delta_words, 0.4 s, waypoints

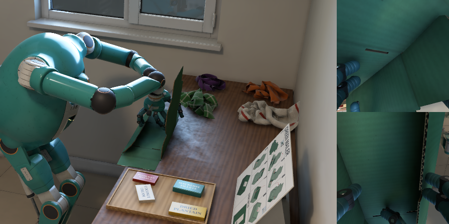R -6 905 1846, -1 97 23, -97 -6 22, 83, tips 0 -51 145, 12 50 146, -12 48 147. L 75 928 1966, 46 68 -57, 88 -27 39, 87, tips 0 53 145, 12 -51 147, -12 -52 147. Base. Camera 1787, 3 41 91, 100 -7 0

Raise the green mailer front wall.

R left 64 up 9 near 25 tipaway 7 ccw 1 tipright 7 close 3t500500500i500494500m500502500 L left 1 down 16 away 1 tipaway 1 open 10t500500500i500479497m500500500 B500500500
